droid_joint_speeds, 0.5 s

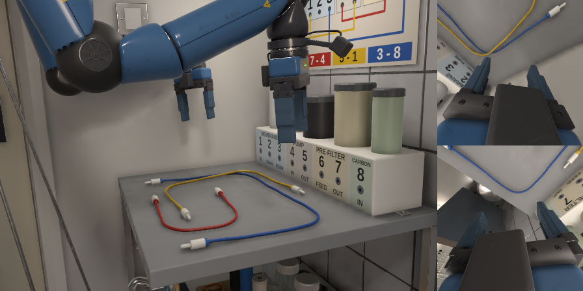R joints -2 15 98 0 -110 -136, 531 -200 181, 6 0 -100, 67 74 4, 94. L joints 1 6 109 4 -112 -136, 476 210 175, 7 -6 -100, -69 72 -9, 70. Torso joints 787. Camera 199 -763 277, 32 93 -18, 94 -33 -4

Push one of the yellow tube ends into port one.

[0.00, 0.01, -0.01, 0.00, 0.00, 0.00, 0.00, -0.46, -0.45, 0.24, 0.28, 0.61, 1.27, 0.72, 0.000]
